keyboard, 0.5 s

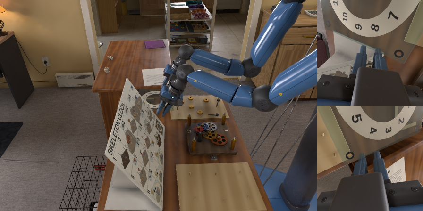R 19 679 1112, -45 89 4, -89 -45 3, 17. L -4 680 901, -46 89 0, 89 46 -3, 17. Base. Camera 752, -1 58 81, 100 2 0

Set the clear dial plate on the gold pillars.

R> d86 r45 s42 q1 L> d90 r44 s41 q1
